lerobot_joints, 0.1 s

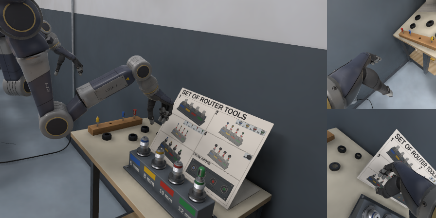R joints -1 20 13 100 4 -84 -14, 522 -248 168, -1 -1 -100, 100 3 -1, 31, tips 15 24 124, 24 69 125, 6 70 126, -10 40 66, -22 39 59. L joints 19 15 24 120 25 -109 -41, 383 339 219, 0 0 -100, -98 19 0, 96, tips 15 12 123, 21 -106 124, 4 -106 125, -13 -107 122, -28 -104 102. Torso joints 680. Base. Camera -28 -929 529, 61 72 -34, 78 -61 11
{"right_j1.pos": -1.1, "right_j2.pos": 20.0, "right_j3.pos": 13.1, "right_j4.pos": 99.9, "right_j5.pos": 3.9, "right_j6.pos": -83.6, "right_j7.pos": -13.9, "right_grip.pos": 32, "right_thumb_x.pos": 15.4, "right_thumb_y.pos": 24.1, "right_thumb_z.pos": 124.3, "right_index_x.pos": 24.2, "right_index_y.pos": 69.4, "right_index_z.pos": 125.2, "right_middle_x.pos": 6.5, "right_middle_y.pos": 70.1, "right_middle_z.pos": 125.6, "right_ring_x.pos": -9.9, "right_ring_y.pos": 39.9, "right_ring_z.pos": 65.7, "right_little_x.pos": -21.5, "right_little_y.pos": 39.4, "right_little_z.pos": 59.4, "left_j1.pos": 19.3, "left_j2.pos": 14.9, "left_j3.pos": 24.0, "left_j4.pos": 120.1, "left_j5.pos": 25.1, "left_j6.pos": -109.1, "left_j7.pos": -41.2, "left_grip.pos": 100, "left_thumb_x.pos": 15.0, "left_thumb_y.pos": 12.0, "left_thumb_z.pos": 123.1, "left_index_x.pos": 21.1, "left_index_y.pos": -105.7, "left_index_z.pos": 124.2, "left_middle_x.pos": 4.0, "left_middle_y.pos": -106.2, "left_middle_z.pos": 125.3, "left_ring_x.pos": -12.5, "left_ring_y.pos": -106.9, "left_ring_z.pos": 121.5, "left_little_x.pos": -28.1, "left_little_y.pos": -104.4, "left_little_z.pos": 102.2, "t1.pos": 680.0, "forward.pos": 0.0, "left.pos": 0.0, "turn_left.pos": 0.0}

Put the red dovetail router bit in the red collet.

{"right_j1.pos": -7.2, "right_j2.pos": 21.2, "right_j3.pos": 12.2, "right_j4.pos": 96.9, "right_j5.pos": 2.9, "right_j6.pos": -81.2, "right_j7.pos": -11.6, "right_grip.pos": 32, "right_thumb_x.pos": 15.5, "right_thumb_y.pos": 24.0, "right_thumb_z.pos": 124.3, "right_index_x.pos": 24.2, "right_index_y.pos": 69.8, "right_index_z.pos": 125.2, "right_middle_x.pos": 6.5, "right_middle_y.pos": 70.4, "right_middle_z.pos": 125.3, "right_ring_x.pos": -9.9, "right_ring_y.pos": 40.0, "right_ring_z.pos": 65.8, "right_little_x.pos": -21.4, "right_little_y.pos": 39.7, "right_little_z.pos": 59.0, "left_j1.pos": 19.3, "left_j2.pos": 14.9, "left_j3.pos": 24.0, "left_j4.pos": 120.1, "left_j5.pos": 25.1, "left_j6.pos": -109.1, "left_j7.pos": -41.2, "left_grip.pos": 100, "left_thumb_x.pos": 15.0, "left_thumb_y.pos": 12.0, "left_thumb_z.pos": 123.1, "left_index_x.pos": 21.1, "left_index_y.pos": -105.6, "left_index_z.pos": 124.2, "left_middle_x.pos": 4.0, "left_middle_y.pos": -106.2, "left_middle_z.pos": 125.3, "left_ring_x.pos": -12.6, "left_ring_y.pos": -106.9, "left_ring_z.pos": 121.5, "left_little_x.pos": -28.2, "left_little_y.pos": -104.3, "left_little_z.pos": 102.2, "t1.pos": 680.1, "forward.pos": 0.1, "left.pos": 0.0, "turn_left.pos": 0.0}
